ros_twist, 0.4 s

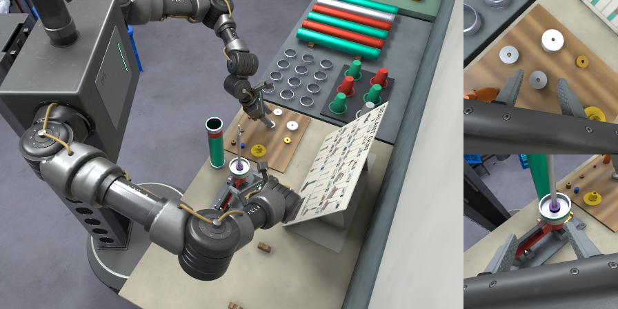R 465 -121 155, -46 66 -60, 82 57 0, 76. L 552 229 51, 57 5 -82, 8 -100 0, 53. Base. Camera 472 -693 1109, -4 58 -82, 100 4 -2

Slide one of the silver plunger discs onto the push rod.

right_twist: {linear: {x: 0.000, y: 0.000, z: 0.000}, angular: {x: 0.00, y: 0.00, z: 0.00}}
right_gripper: {position: 0.076}
left_twist: {linear: {x: 0.018, y: 0.002, z: -0.053}, angular: {x: 0.00, y: -0.02, z: 0.01}}
left_gripper: {position: 0.053}
cmd_vel: {linear: {x: 0.000, y: 0.000}, angular: {z: 0.000}}
